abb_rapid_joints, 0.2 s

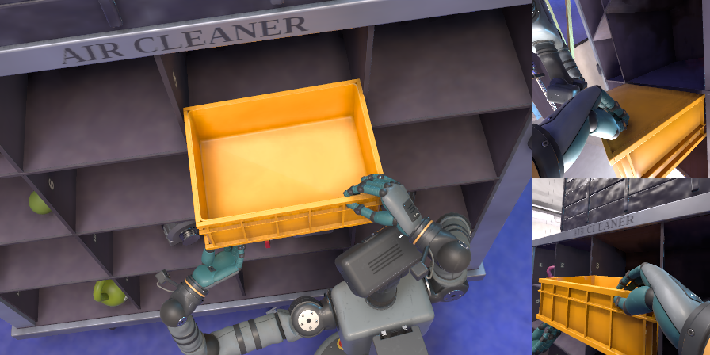R joints 169 -1 -24 48 -122 100 -112, 133 63 504, 50 75 -43, 68 -4 73, 3, tips 15 40 124, 20 65 125, 4 51 125, -12 53 122, -26 77 109. L joints 119 95 -36 93 -26 71 16, 204 325 363, 54 -40 75, -15 82 55, 0, tips 13 -40 123, 21 -49 125, 4 -49 125, -13 -51 122, -27 -53 109. Torso joints 657. Camera -416 265 1787, 45 -3 -89, -23 -97 -8
T_ROB_R: MoveAbsJ [168.8,-1.2,-24.2,48.1,-121.6,99.8,-112.0], vmax, fine, tool0;
T_ROB_R: g_MoveTo 2.6;
T_ROB_R: Set_thumb [15.4,40.2,123.7];
T_ROB_R: Set_index [20.3,64.6,124.8];
T_ROB_R: Set_middle [4.0,51.0,125.4];
T_ROB_R: Set_ring [-12.3,53.1,122.0];
T_ROB_R: Set_little [-26.4,76.9,108.6];
T_ROB_L: MoveAbsJ [118.8,95.5,-36.2,92.7,-26.1,71.2,16.3], vmax, fine, tool0;
T_ROB_L: g_MoveTo 0.0;
T_ROB_L: Set_thumb [13.5,-39.7,123.0];
T_ROB_L: Set_index [21.4,-48.5,125.0];
T_ROB_L: Set_middle [3.8,-49.0,124.7];
T_ROB_L: Set_ring [-12.5,-51.1,121.8];
T_ROB_L: Set_little [-27.5,-52.8,109.4];
Set_torso [657.1];

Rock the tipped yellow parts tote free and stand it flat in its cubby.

T_ROB_R: MoveAbsJ [168.0,-0.4,-28.3,49.2,-119.2,97.4,-109.9], vmax, fine, tool0;
T_ROB_R: g_MoveTo 0.0;
T_ROB_R: Set_thumb [17.2,67.6,110.5];
T_ROB_R: Set_index [20.3,50.5,120.8];
T_ROB_R: Set_middle [4.9,43.7,122.0];
T_ROB_R: Set_ring [-12.3,53.2,122.0];
T_ROB_R: Set_little [-29.3,73.7,109.0];
T_ROB_L: MoveAbsJ [117.7,94.7,-35.6,92.6,-30.1,70.5,18.7], vmax, fine, tool0;
T_ROB_L: Set_thumb [13.8,-41.9,122.2];
T_ROB_L: Set_index [21.9,-49.9,125.1];
T_ROB_L: Set_middle [3.4,-48.8,124.4];
T_ROB_L: Set_ring [-12.5,-50.3,121.6];
T_ROB_L: Set_little [-27.4,-53.7,109.3];
